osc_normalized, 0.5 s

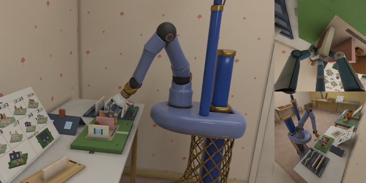R 472 110 77, 61 -1 -79, 0 100 -1, 5, tips 0 -17 147, 6 4 144, -6 4 145. Base. Camera 157 1310 522, 12 -96 -24, -99 -14 5

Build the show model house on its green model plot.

[0.001, 0.002, -0.066, 0.000, 0.000, 0.000, 0.89, 0.000, 0.000, 0.000, 0.007, -0.001, 0.000, -0.007, -0.001, 0.006, 0.000, 0.000, 0.000]
